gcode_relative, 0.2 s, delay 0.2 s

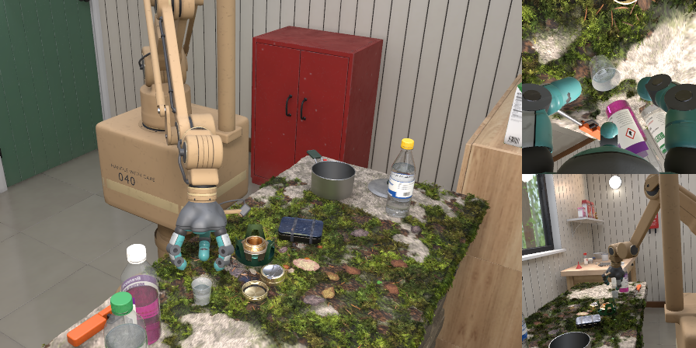R 489 490 898, 29 18 -94, 80 49 34, 65, tips 0 -42 120, 37 22 120, -38 22 119. Camera 1204 1071 1550, -76 -47 -45, -54 84 2

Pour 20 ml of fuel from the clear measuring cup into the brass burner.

G91 G1 X4.3 Y3.3 Z-22.2 A0.0 B0.0 C0.0 S65.4
